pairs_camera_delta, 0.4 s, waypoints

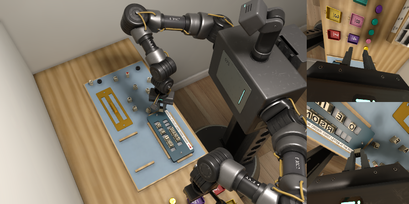R 39 27 1357, 1 54 84, -98 -16 12, 16. L 162 344 1041, 1 54 84, -89 40 -24, 31. Base. Camera 2061, -1 -54 -84

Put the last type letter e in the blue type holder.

R: position x=+34 y=+58 z=-32 rotation rx=-0.7 ry=-19.6 rz=-30.0 grip=-16 | L: position x=+0 y=+0 z=+0 | base forward=+0 left=+0 turn_left=+0.0
